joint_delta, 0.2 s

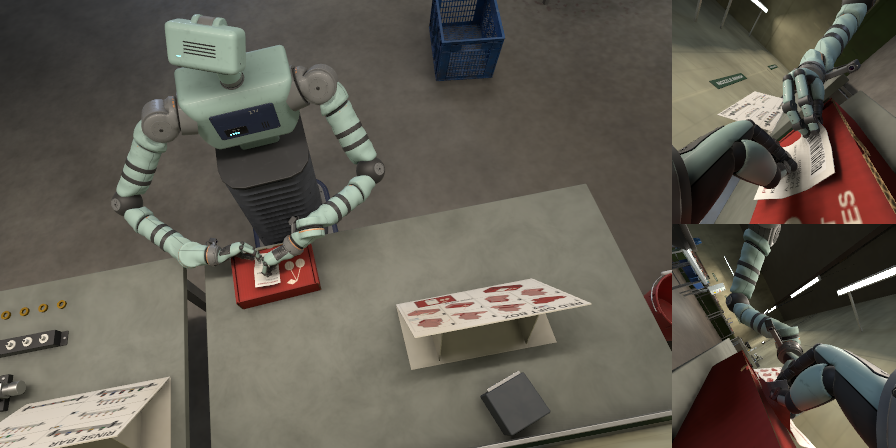R joints 27 49 -39 104 -47 37 63, 442 -69 890, 33 73 -60, -3 64 77, 0, tips 13 34 103, 17 42 104, 3 42 104. L joints 45 28 -41 99 77 -52 -5, 489 -43 881, 15 -40 -90, -32 85 -43, 0, tips 9 -40 100, 16 -37 103, 2 -41 104. Torso joints 234. Base. Camera 987 169 2096, -44 1 -90, 22 97 -9

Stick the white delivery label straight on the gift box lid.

R500501501501500500501500t502513495i500490495m501497498 L500499498496500500497500t505483492i500511494m502508496 B500500500
